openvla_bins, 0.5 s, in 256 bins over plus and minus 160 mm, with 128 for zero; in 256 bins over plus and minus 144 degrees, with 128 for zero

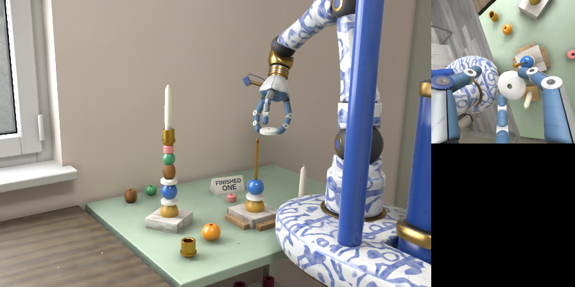R 153 -51 1463, -20 95 -25, 30 30 91, 64, tips 0 -49 146, 33 18 148, -31 15 149. Base. Camera 613, 1 -97 -26

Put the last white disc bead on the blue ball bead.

102 140 124 128 128 129 88 128 128 128 128 128 128 128 128 128 128 128 128
